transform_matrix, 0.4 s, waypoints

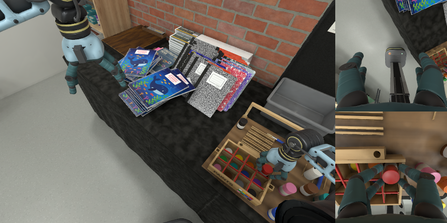R 261 -462 70, -2 2 -100, -81 -59 1, 30, tips 19 -24 131, 19 23 130, -19 24 131, -19 -24 131. L 503 96 426, 0 0 -100, 0 -100 0, 112, tips 19 66 131, 19 -66 131, -19 -66 131, -19 66 131. Base. Camera 127 -18 717, 62 -13 -78, -21 -98 0
right matrix: 0.588 -0.808 -0.025 0.261 -0.808 -0.589 0.016 -0.462 -0.027 0.011 -1.000 0.070; gripper: 0.030; thumb: 0.019 -0.024 0.131; index: 0.019 0.023 0.130; middle: -0.019 0.024 0.131; ring: -0.019 -0.024 0.131
left matrix: 1.000 0.000 -0.002 0.503 0.000 -1.000 0.002 0.096 -0.002 -0.002 -1.000 0.426; gripper: 0.112; thumb: 0.019 0.066 0.131; index: 0.019 -0.066 0.131; middle: -0.019 -0.066 0.131; ring: -0.019 0.066 0.131
base: 0.000 0.000 0.000

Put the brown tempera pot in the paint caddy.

right matrix: 0.588 -0.808 -0.025 0.230 -0.808 -0.589 0.016 -0.500 -0.027 0.011 -1.000 0.105; gripper: 0.031; thumb: 0.018 -0.024 0.130; index: 0.019 0.023 0.131; ring: -0.019 -0.023 0.131
left matrix: 1.000 0.000 -0.001 0.504 0.000 -1.000 0.001 0.096 -0.001 -0.001 -1.000 0.426
base: 0.000 0.000 0.001
